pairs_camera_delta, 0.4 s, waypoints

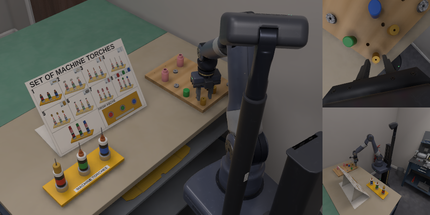R 175 -46 1661, 0 73 68, 98 -15 16, 38. Base. Camera 1147, 0 -74 -67

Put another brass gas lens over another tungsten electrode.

position x=-1 y=+14 z=+14 rotation rx=-0.1 ry=+0.0 rz=+0.0 | base forward=+0 left=+0 turn_left=+0.0
